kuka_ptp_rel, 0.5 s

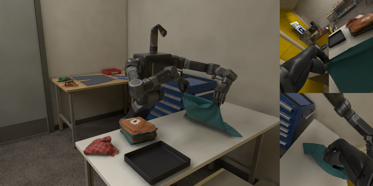R joints 72 31 -73 130 71 -60 15, 289 54 1039, 2 17 -99, 14 98 17, 0, tips 16 49 121, 21 56 126, 4 55 126, -12 50 122, -27 51 109. L joints 82 34 -80 72 120 -55 -52, 567 67 1035, 6 -26 -96, -21 94 -27, 0, tips 17 -42 122, 22 -57 125, 5 -57 125, -13 -53 122, -28 -54 110. Torso joints 342. Base. Camera 1303 -1098 1482, -77 57 -29, 59 81 2

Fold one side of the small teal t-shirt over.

R: PTP_REL {A1 1.78, A2 13.31, A3 8.56, A4 4.49, A5 15.20, A6 0.87, A7 -9.00}
R: GRIP(0.5)
L: PTP_REL {A1 3.30, A2 -6.25, A3 1.06, A4 0.38, A5 -3.11, A6 3.60, A7 9.30}
L: GRIP(0.0)
